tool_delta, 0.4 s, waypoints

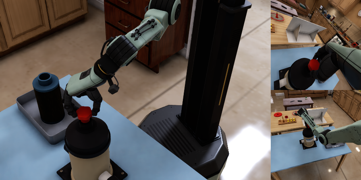R -156 808 786, 0 100 0, -100 0 9, 40, tips 18 25 148, 31 85 150, 8 84 149, -13 51 67. Camera 1155, 1 67 74, 100 -1 0

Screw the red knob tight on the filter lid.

R503500500500499552499t501500500i500501500m500501500r500500500
